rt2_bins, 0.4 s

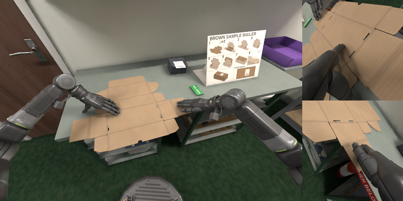R 460 -206 832, -3 -4 -100, 63 77 -5, 32, tips 56 104 74, 27 143 96, 4 157 98, -18 145 97, -40 121 88. L 443 313 840, 0 13 -99, -2 99 13, 96, tips 17 31 114, 26 -143 97, 8 -157 97, -18 -147 95, -38 -123 85. Base. Head 3 45. Camera 100 5 1357, 66 4 -75, 6 -100 0

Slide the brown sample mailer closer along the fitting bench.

0 112 126 128 127 128 117 212 128 128 128 128 128 128 129 125 131 128 128 129 128 128 128 135 127 128 128 127 118 0 128 128 128 128 128 128 123 123 122 128 128 128 128 128 128 128 128 128 128 128
